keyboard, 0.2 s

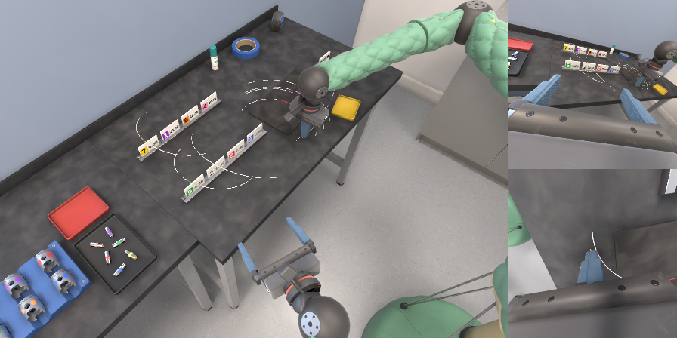R 161 813 707, 1 100 1, -81 0 59, 0. L 25 670 288, -45 21 87, 88 -8 47, 110. Camera 826, -1 82 57, 100 1 0

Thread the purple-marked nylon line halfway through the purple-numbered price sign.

R> r7 q1
